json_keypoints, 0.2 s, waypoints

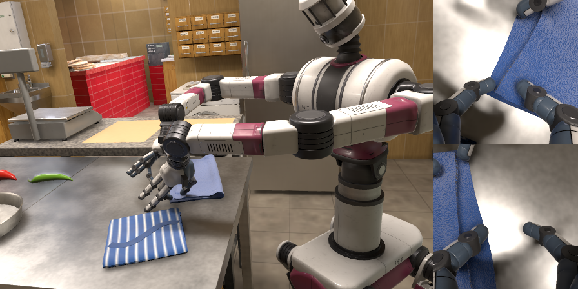R 631 -314 -16, 45 37 -81, 79 -59 17, 40, tips 0 -30 145, 23 102 129, 0 28 146, -23 103 129. L 638 -196 -17, -10 -48 -87, -99 11 5, 23, tips 0 22 145, 23 -99 132, 0 -20 147, -23 -98 133. Camera 1024 667 446, -50 -80 -32, -83 55 -8
{"right": {"points": [576.6, -359.2, 81.4, 607.4, -296.8, -20.8, 654.6, -332.1, -10.7], "thumb": [0.0, -29.6, 145.0], "index": [23.0, 102.3, 129.1], "middle": [0.0, 27.9, 146.3], "ring": [-23.0, 102.5, 129.3]}, "left": {"points": [649.9, -138.3, 87.4, 616.7, -193.6, -16.1, 659.9, -198.4, -18.3], "thumb": [0.0, 21.6, 145.0], "index": [23.0, -99.5, 132.0], "middle": [0.0, -19.6, 146.8], "ring": [-23.0, -98.0, 133.2]}}

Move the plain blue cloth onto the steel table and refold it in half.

{"right": {"points": [576.6, -358.5, 78.7, 607.6, -296.3, -23.6, 654.6, -331.6, -13.4], "thumb": [0.0, -29.2, 144.9], "index": [23.0, 102.3, 129.0], "middle": [0.0, 28.0, 146.3], "ring": [-23.0, 102.1, 128.7]}, "left": {"points": [647.8, -138.2, 85.4, 619.5, -194.0, -18.4, 653.0, -197.7, -20.0], "thumb": [0.0, 17.0, 145.1], "index": [23.0, -102.8, 128.6], "middle": [0.0, -14.9, 146.8], "ring": [-23.0, -102.5, 128.8]}}
